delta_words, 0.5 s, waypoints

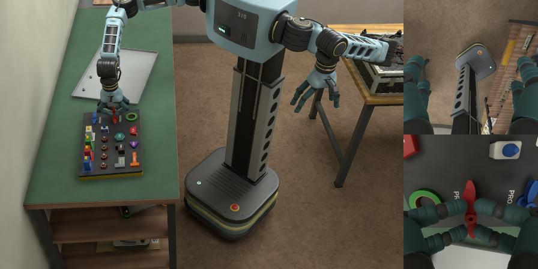R -311 1142 1285, 0 100 0, -99 0 -12, 6, tips 19 -11 109, 19 11 109, -19 11 109, -19 -11 109. L 387 873 1057, 0 100 0, -98 0 -21, 112, tips 19 66 131, 19 -66 131, -19 -66 131, -19 66 131. Base. Camera 2046, 2 70 72, 100 -3 0

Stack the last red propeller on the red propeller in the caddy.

R down 7 near 1 tipnear 1 cw 5 close 1t500500500i500500500m500499500r500501499 L right 0
